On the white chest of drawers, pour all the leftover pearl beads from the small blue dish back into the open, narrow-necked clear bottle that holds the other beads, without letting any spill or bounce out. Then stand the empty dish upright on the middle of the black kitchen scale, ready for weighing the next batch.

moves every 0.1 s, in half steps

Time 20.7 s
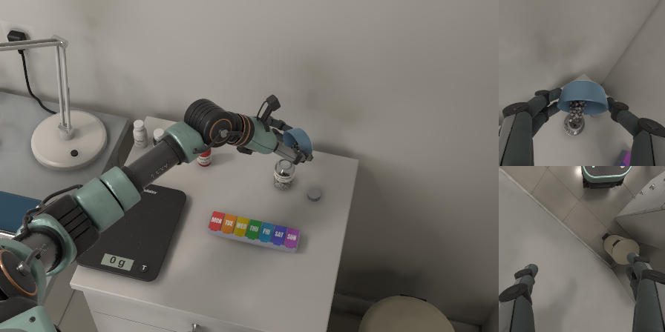C553 R618742304500600500450500586126t500425646i512574647m488574647e553709266 L534761462571564531547489413062t500542645i512464647m488462646e434729389

L503496488519528510500
L498496496504506502500
L496496502489484493500
L493498509474464485500
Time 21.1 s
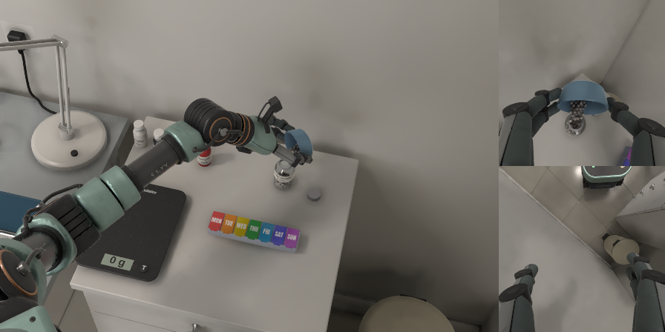C553 R618742304500600500450500586126t500425646i512574647m488574647e553709266 L534761462571564530545491411062t500542645i512464647m488462646e434728389

L489496511465450477500
L485496512465444471500
L483498508469446469500
L484500506477456472500
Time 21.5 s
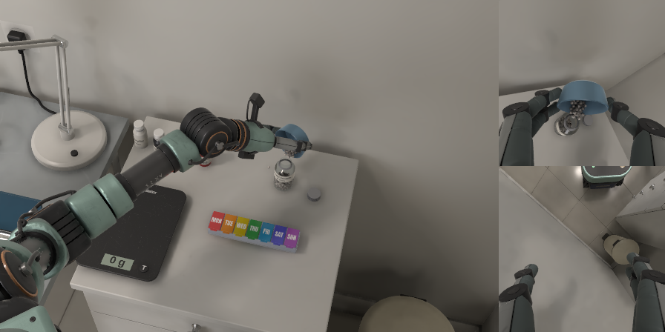C553 R618742304500600500450500586126t500425646i512574647m488574647e553709266 L531762465569558543571458443062t500542645i512464647m488462646e431730388

L490498501486472479500
L498496496497494494500
L504496496509514509500
L511494493522534522500
